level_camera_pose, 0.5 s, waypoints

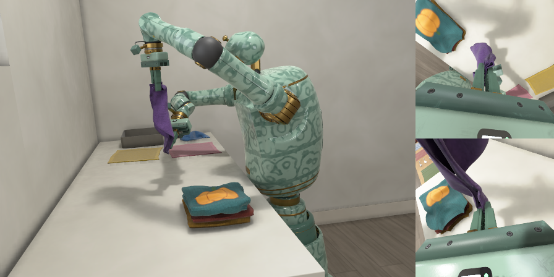R -165 303 1299, -26 55 -79, -93 8 36, 4. L -186 85 1273, 0 100 -1, -66 0 75, 5. Base. Camera 1282, -1 22 98, 100 6 0
R459576575474555421407508536004 L453521568500600499434500575005 B500500500

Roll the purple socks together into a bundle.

R459576575474555421407508536001 L455521567500600500413500550000
